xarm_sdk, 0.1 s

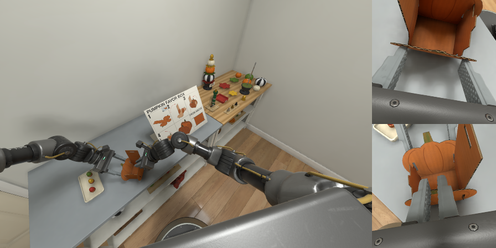R 474 158 107, 17 73 -67, 97 -22 0, 11. L 497 253 67, -15 -64 -75, -97 23 0, 70. Base. Camera 128 -18 718, 67 -16 -72, -23 -97 0
right.set_servo_cartesian([474.4, 158.0, 107.0, -179.9, -48.1, 77.0])
right.set_gripper_position(86)
left.set_servo_cartesian([497.2, 253.1, 66.6, 179.8, -41.0, -103.3])
left.set_gripper_position(538)
base.move(0.0, 0.0, 0.0)

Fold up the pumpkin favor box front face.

right.set_servo_cartesian([474.5, 158.2, 107.0, -180.0, -48.2, 77.0])
right.set_gripper_position(67)
left.set_servo_cartesian([496.0, 247.4, 67.4, 179.8, -41.1, -103.3])
